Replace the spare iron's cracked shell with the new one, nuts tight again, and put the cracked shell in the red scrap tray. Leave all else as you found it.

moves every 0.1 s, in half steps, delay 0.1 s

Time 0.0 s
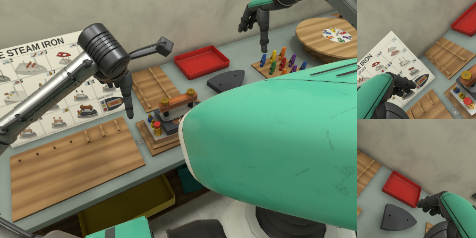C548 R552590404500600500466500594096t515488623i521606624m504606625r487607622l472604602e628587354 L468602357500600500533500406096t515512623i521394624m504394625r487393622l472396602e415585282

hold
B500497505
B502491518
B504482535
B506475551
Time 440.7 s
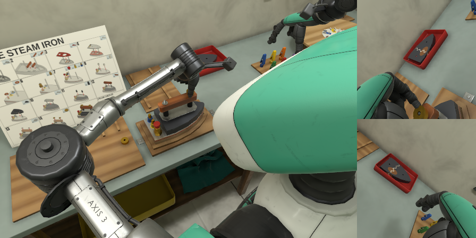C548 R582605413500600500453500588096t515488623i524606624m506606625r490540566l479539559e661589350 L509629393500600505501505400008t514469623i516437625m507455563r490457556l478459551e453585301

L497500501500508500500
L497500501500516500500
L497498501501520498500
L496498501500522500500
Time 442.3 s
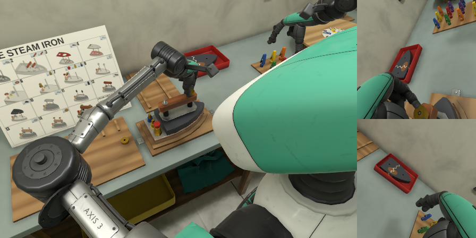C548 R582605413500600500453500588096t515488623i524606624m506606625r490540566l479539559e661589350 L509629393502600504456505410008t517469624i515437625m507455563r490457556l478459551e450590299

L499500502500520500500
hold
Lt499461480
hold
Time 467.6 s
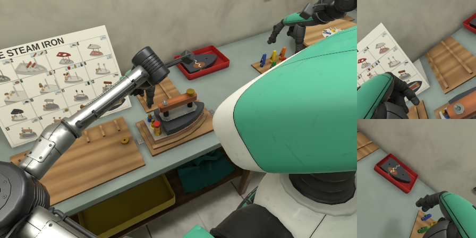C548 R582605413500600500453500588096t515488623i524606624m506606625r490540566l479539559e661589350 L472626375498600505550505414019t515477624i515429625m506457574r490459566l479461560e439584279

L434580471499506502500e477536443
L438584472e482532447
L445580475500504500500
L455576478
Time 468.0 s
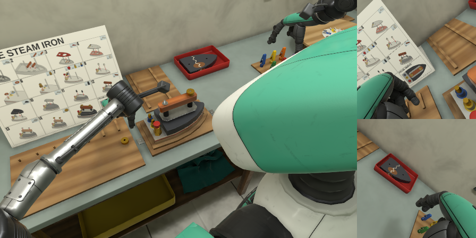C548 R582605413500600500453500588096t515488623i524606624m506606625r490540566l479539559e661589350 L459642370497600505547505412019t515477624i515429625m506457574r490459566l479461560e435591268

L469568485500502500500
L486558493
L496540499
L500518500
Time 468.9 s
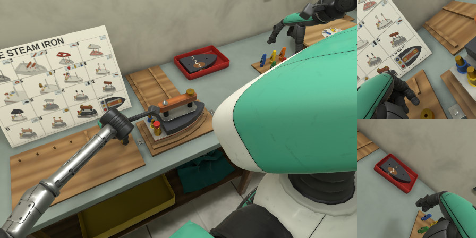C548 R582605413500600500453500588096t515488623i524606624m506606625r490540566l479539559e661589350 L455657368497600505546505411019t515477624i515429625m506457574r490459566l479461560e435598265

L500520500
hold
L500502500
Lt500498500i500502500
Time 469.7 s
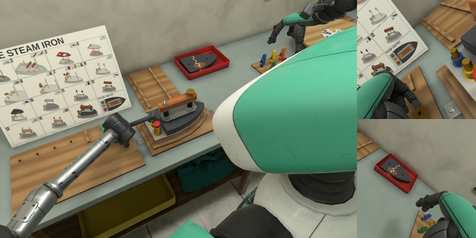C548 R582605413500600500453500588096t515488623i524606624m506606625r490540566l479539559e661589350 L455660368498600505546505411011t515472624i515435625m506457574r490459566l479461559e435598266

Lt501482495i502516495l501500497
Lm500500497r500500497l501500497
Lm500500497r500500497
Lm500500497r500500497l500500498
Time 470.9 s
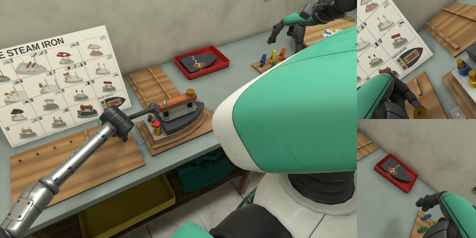C548 R582605413500600500453500588096t515488623i524606624m506606625r490540566l479539559e661589350 L456648368497600505548505413009t515470624i515436625m507456563r490458557l478459552e435595265

L531428513500476500500e510466539
L546424520500464500500m500499500r500499499l500499499e518456563
L557422524500456500500
L561422525498452499500
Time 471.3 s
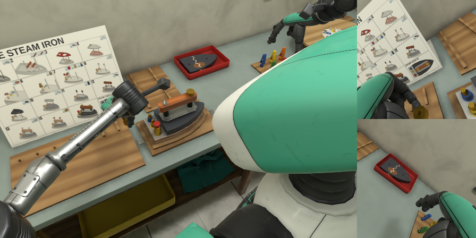C548 R582606413500600500453500588096t515488623i524606624m506606625r490540566l479539559e661589350 L466633372496600504569505428009t515470624i515436625m507455563r490457556l478458551e438587277

L563422526498452499500
L571432529498450499500
L578446531500450500500e576450598
L580468532500454500500e583444586
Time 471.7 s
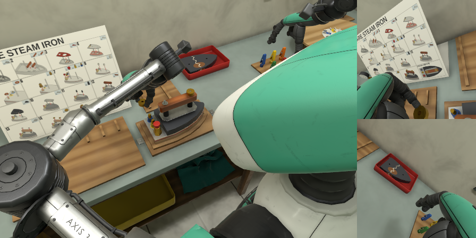C548 R582606413500600500453500588096t515488623i524606624m506606625r490540566l479539559e661589350 L480620378496600503590505457009t515470624i515436625m507455563r490457556l478458551e450579296

L572492529499462502500e585446572
L550512521499474502500e563462545
L524522510500488500500e535478523
L506518502501496498500e511490504
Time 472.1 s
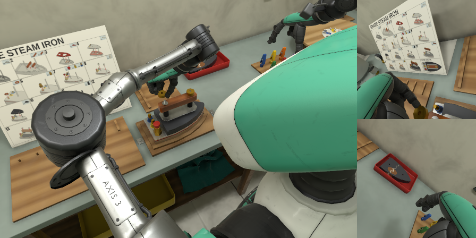C548 R582606413500600500453500588096t515488623i524606624m506606625r490540566l479539559e661589350 L489622382494600501596506471009t515470624i515436625m507455563r490457556l478458551e463571306

L500506500
L500500500
hold
hold
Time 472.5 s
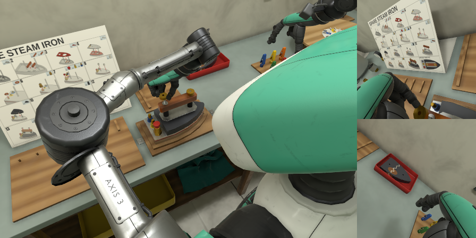C548 R582605413500600500453500588096t515488623i524606624m506606625r490540566l479539559e661589350 L489623382495600502596505472009t515470624i515436625m507455563r490457556l478458551e463570306

L504504499
L506510500
L506510502
L504504501
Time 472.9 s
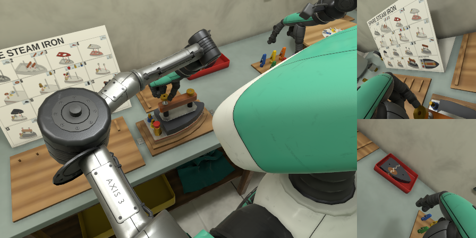C548 R582605413500600500453500588096t515488623i524606624m506606625r490540566l479539559e661589350 L490625382495600501596505472009t515470624i515436625m507455563r490457556l478458551e464571307

L500502500
L497506497
L497508497
L500508500
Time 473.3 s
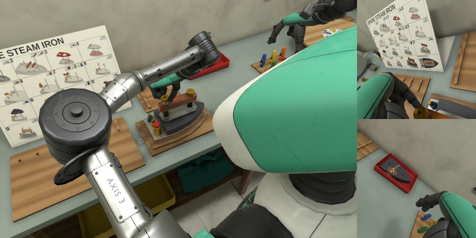C548 R582605413500600500453500588096t515488623i524606624m506606625r490540566l479539559e661589350 L489626382495600502596505472009t515470624i515436625m507455563r490457556l478458551e463571307

L502508501
L502508501
hold
hold
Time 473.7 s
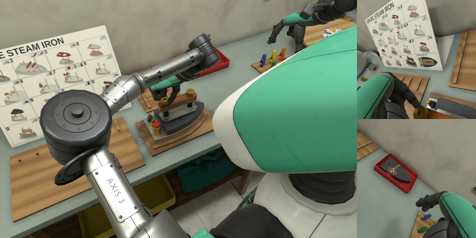C548 R582605413500600500453500588096t515488623i524606624m506606625r490540566l479539559e661589350 L490628382495600502596505472009t515469624i515436625m507455563r490457556l478458551e463572307

hold
L502502501
L500502500500506500500t503485495
L500502500500548500500
L498502499500592500500e434496435
L498500499500618500500
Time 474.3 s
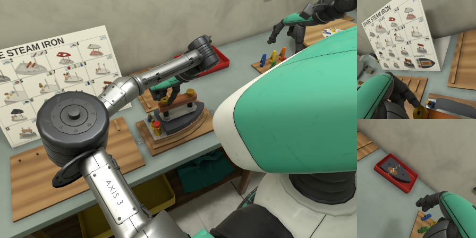C548 R582606413500600500453500588096t515488623i524606624m506606625r490540566l479539559e661589350 L490628382495600502588505452009t515469624i515436625m507455563r490457556l478458551e457572301

L498502499500622500500e424520413
L500502500500620500500
L500502500500614500500
L500502500501608498500
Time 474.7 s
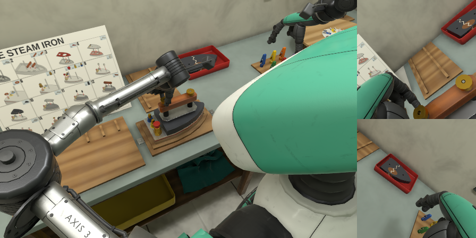C548 R582605413500600500453500588096t515488623i524606624m506606625r490540566l479539559e661589350 L489628382498600504522504403009t516469624i515436625m507455563r490457556l478458551e444577286

L500502500501600498500e478542473
L500502500501596498500
L500502500501594498500e499564516
L501502498499594497500e512586538
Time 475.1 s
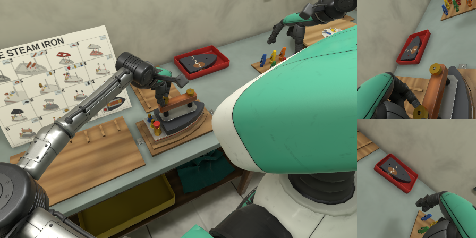C548 R582605413500600500453500588096t515488623i524606624m506606625r490540566l479539559e661589350 L489628382501600504453504412009t516469624i515436625m507455563r490457556l478458551e441587284

L501504498499602497500
L501504498498614499500t500486496
L503504497499592497500t500494498i501507498
L503504497499546497500t500501500i500501500
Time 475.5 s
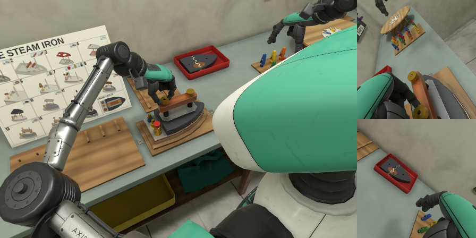C548 R582606413500600500453500588096t515488623i524606624m506606625r490540566l479539559e661589350 L489628383505600503404505471009t516469624i515436625m507455563r490457556l478458551e449597297

L501502496498514499500t501501500i500499500
Lt501501500i500498500
Lt500502500i500498500
L501500498t500503500i500497500
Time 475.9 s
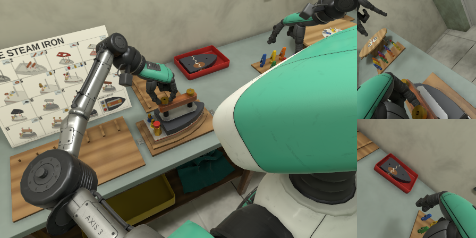C548 R582605413500600500453500588096t515488623i524606624m506606625r490540566l479539559e661589350 L489628382505600502403506477012t516471624i515433625m507455563r490457556l478458551e450598299

hold
Lt500503500m500501504r500500503l500502503
Lt499503500i500499500m500500506r500501504l500501503
Lm500500506r500502507l501502506
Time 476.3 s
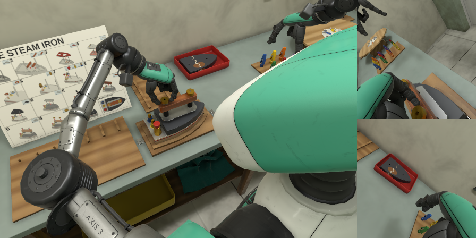C548 R582605413500600500453500588096t515488623i524606624m506606625r490540566l479539559e661589350 L490628382505600502403505477016t516474624i515431625m507456565r490458557l478459552e450598299

Li500499500m500499504l501500504
Lm500500502r500500504l500500503
Lm500500502r500500502l500500502
Lm500500502r500500502
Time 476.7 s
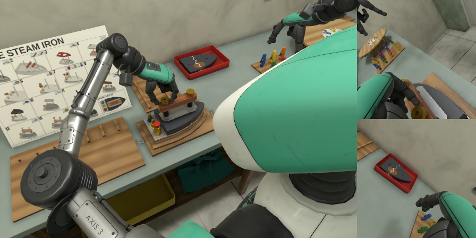C548 R582605413500600500453500588096t515488623i524606624m506606625r490540566l479539559e661589350 L489628382505600502403505477019t515476624i515429625m507455571r490459564l478460558e450598299

hold
L499498502500468500500m500500502r500500502l500500501
L501496504499420502500
L499496502500392500500e450476424
L503494499503390499500m499501501l501501501
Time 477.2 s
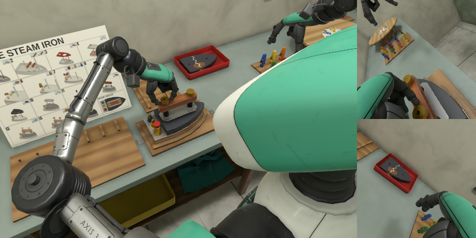C548 R582606413500600500453500588096t515488623i524606624m506606625r490540566l479539559e661589350 L489628383503600502417504444019t515476624i515429625m507455573r490459566l478460559e444596290

L503496497503396499500
L503498499503400499500m500501501
L502498501502402501500
L502498501500398500500
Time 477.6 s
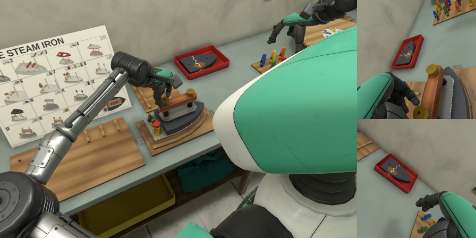C548 R582605413500600500453500588096t515488623i524606624m506606625r490540566l479539559e661589350 L489628382501600505476505403018t515476624i515429625m506457574r490459566l479461560e441587284

L503498499500390500500
L503498499502382501500
L502498501501376503500
L502498501499374502500e577480594
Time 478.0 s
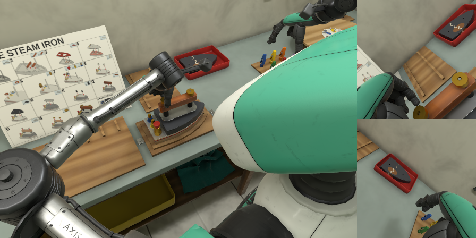C548 R582605413500600500453500588096t515488623i524606624m506606625r490540566l479539559e661589350 L490628382498600505552505415018t515476624i515429625m507457574r490459566l479461560e449582296

L503500499497374501500e595462592
L503500499497374501500e607440577
L500496500497372501500e609460569
L501496498497394501500
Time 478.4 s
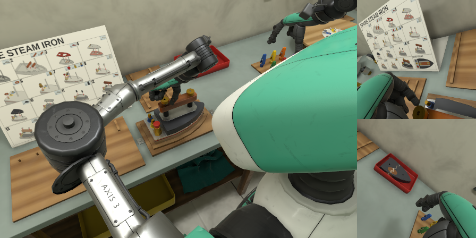C548 R582605413500600500453500588096t515488623i524606624m506606625r490540566l479539559e661589350 L489628382496600501599505487018t515476624i515429625m507457574r490459566l479461560e468574312

L503500497497442501500
L501500498
hold
hold
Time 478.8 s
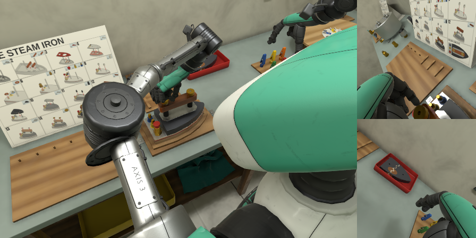C548 R582605413500600500453500588096t515488623i524606624m506606625r490540566l479539559e661589350 L489628382495600499597505524018t515476624i515429625m507457574r490459566l479461560e474575316

Lt500497500i500504500
Lt500491500i501510500
L499500502t500497500i500503500r500500499
Lt500501500r500501500
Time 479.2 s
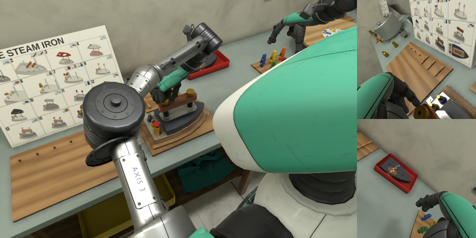C548 R582605413500600500453500588096t515488623i524606624m506606625r490540566l479539559e661589350 L490628382495600499597505524011t515472624i515435626m507457574r490459566l479461560e474575316

Lt500499500i500504499
Lt501491498i501511497m500500498r500500498l500500498
Lt501484496i502517495m500500497r500500497
Lt501485496m500500497r500500497l501500497
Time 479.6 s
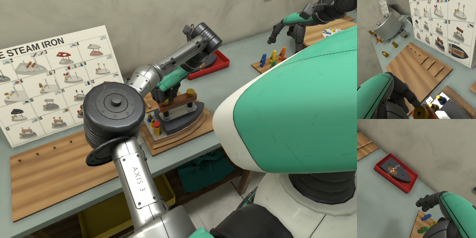C548 R582605413500600500453500588096t515488623i524606624m506606625r490540566l479539559e661589350 L489628382495600499597505524010t515471624i515436625m507457573r490460565l479461559e474576316

Lt501485496i502516495m500500497r500500497l501499497
Lm500500497r500500497
Lm500500497r500500497l500500498
Lm500500497r500500497l500500498
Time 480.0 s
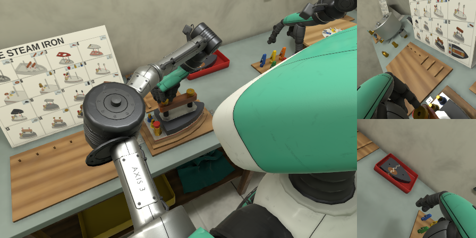C548 R582605413500600500453500588096t515488623i524606624m506606625r490540566l479539559e661589350 L489628382495600499597505524009t515471624i515437625m507456568r490460560l479460555e474576316

hold
L501498498500522500500m500500497r500499497l500499498
Re500500500 L500498500500570500500e461456461
L501498498500608500500i503516495m500500497l500499498e436444435
L501498498500624500500m500499498r499499498
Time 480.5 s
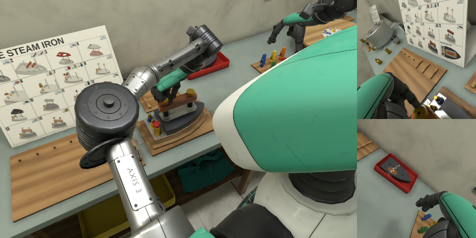C548 R582606413500600500453500588096t515488623i524606624m506606625r490540566l479539559e661589350 L489628382495600500600505492009t515470624i515437625m507456565r490459558l479459553e467569309

L501498498500626500500
L500498500500626500500
L500498500501622498500m500499499r500498499l500499499
L500500500501616498500e436534423
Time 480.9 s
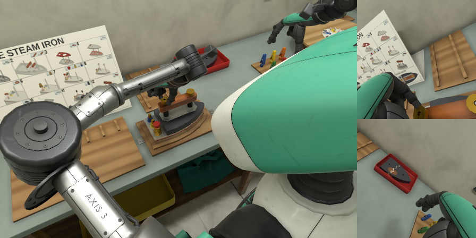C548 R582605413500600500453500588096t515488623i524606624m506606625r490540566l479539559e660590350 L489628382497600503547504412009t515470624i516437625m507455563r490458556l478459551e449572292

L500500500501610498500
L499500502503600499500
L499500502501594498500
L499500502501590498500
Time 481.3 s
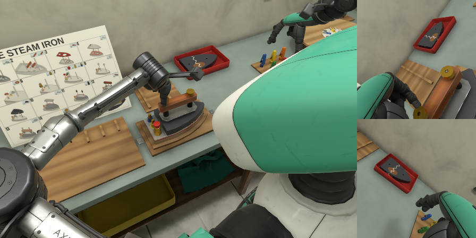C548 R582606413500600500453500588096t515488623i524606624m506606625r490540566l479539559e661589350 L490628382500600505484505401010t514470624i516437625m507455562r490457556l478458551e442580283

L499500502501592498500e498566518
L499500502500592500500e510590539
L499502502500602500500
L499502502498614499500t502485495i502514495
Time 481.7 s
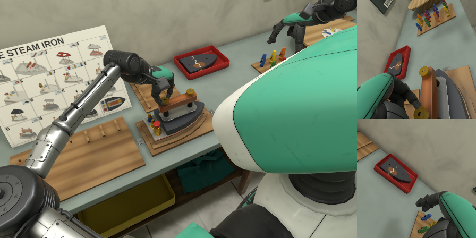C548 R582606413500600500453500588096t515488623i524606624m506606625r490540566l479539559e661590350 L490628383503600503421505439010t515471624i516437625m507455562r490457556l478458551e444595290

L500500500501594498500t501493498i501507498
L500502500501548498500t499500500i500501500
Lt499501500i500499500
Lt498501500i500498500
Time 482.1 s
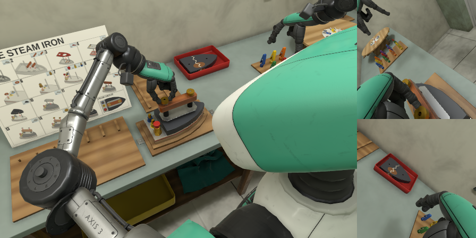C548 R582605413500600500453500588096t515488623i524606624m506606625r490540566l479539559e660590350 L490628383506600502403506476012t516472624i516437625m507455562r490457556l478458551e450597299

L500500500t499502500i500498500
L500500500t499503500i500497500
Lt500504500i500495500m500501505r500501502l500501501
Lm500501506r500502506l501502505
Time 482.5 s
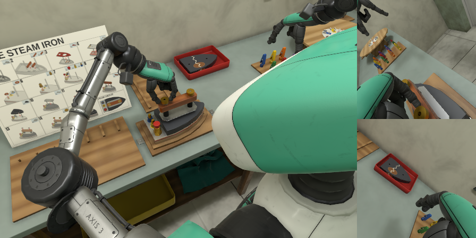C548 R582606413500600500453500588096t515488623i524606624m506606625r490540566l479539559e660590350 L490628383505600502403506476016t515475624i516433625m507455563r490457556l478458551e450597299

Lt500501500i499497500m499500506r500501505l500502504
Lm499500506r500503505l501502506
L500500500499470502500m500501505r500502504
L498500499499420502500m500501504l501500504
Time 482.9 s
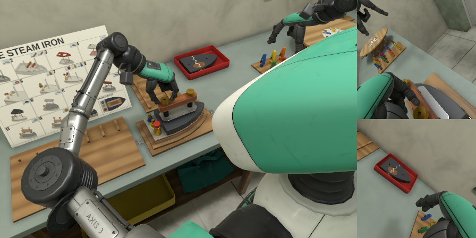C548 R582605413500600500453500588096t515488623i524606624m506606625r490540566l479539559e660590350 L490628383505600502403506475019t515477624i515429625m506456571r490460562l478461556e449597298

L499498497500392500500m500500502r500500502l500500502
L501496496503392499500m500500502r500499502
L503496497503398499500e476454452
L503498499502400501500m500500501
